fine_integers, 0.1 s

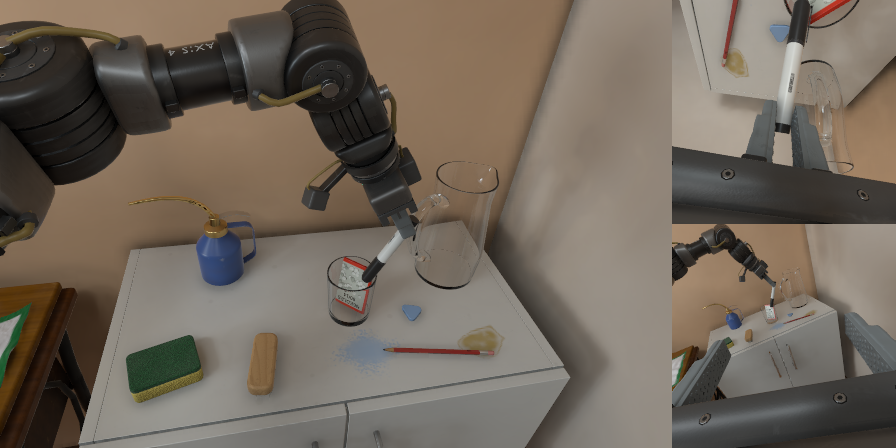R 413 -35 332, 30 95 -7, 95 -31 -5, 110. L 552 680 204, 46 11 -88, -3 99 11, 16. Camera 353 228 572, 17 77 -61, 98 -19 4
41329,-3477,33189,-15095,-10442,-13529,11000,55196,67985,20397,0,26552,1599,1571

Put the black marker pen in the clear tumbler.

41333,-3497,33188,-15095,-10439,-13534,11000,53844,68271,17530,8,26542,1579,889
